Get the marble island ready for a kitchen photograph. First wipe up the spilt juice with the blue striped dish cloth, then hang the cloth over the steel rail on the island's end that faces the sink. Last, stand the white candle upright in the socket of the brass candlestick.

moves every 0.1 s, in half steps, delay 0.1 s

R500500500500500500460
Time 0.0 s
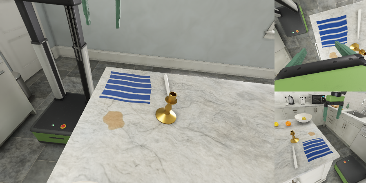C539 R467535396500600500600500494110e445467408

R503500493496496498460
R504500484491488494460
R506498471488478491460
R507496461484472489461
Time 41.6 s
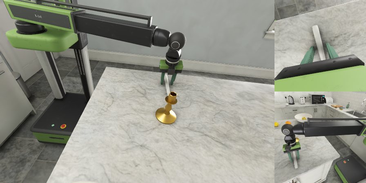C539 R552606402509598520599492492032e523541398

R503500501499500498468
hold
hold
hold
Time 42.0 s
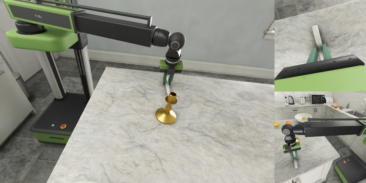C539 R552606403510598520599492492019e522541398

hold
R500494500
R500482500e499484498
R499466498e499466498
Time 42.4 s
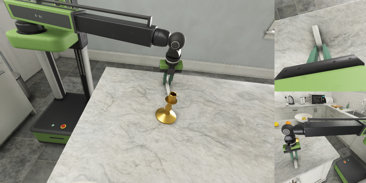C539 R553606403510598520599491492019e522540399

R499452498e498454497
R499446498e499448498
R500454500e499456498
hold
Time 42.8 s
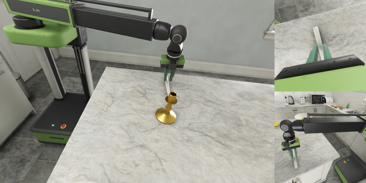C539 R552597402510598520599491492017e522532398

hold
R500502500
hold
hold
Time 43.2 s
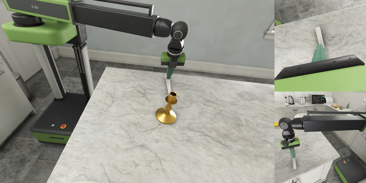C539 R552596402510598520599491492000e522531398

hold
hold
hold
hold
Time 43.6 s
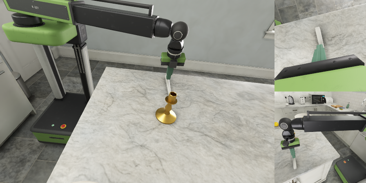C539 R552596402510598519599491492000e522531398

hold
hold
R509500504500500500540
R516500507502498499540
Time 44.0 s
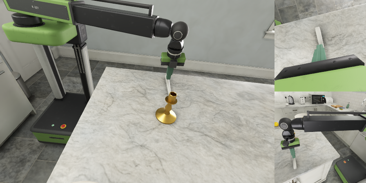C539 R553596403510598519599491492006e523531399

R516500507502498499540
hold
hold
hold
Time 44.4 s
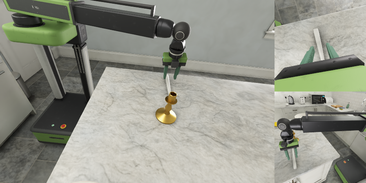C539 R555597403510597520599491493046e524531399

hold
hold
R500504500
R500518500e501518502
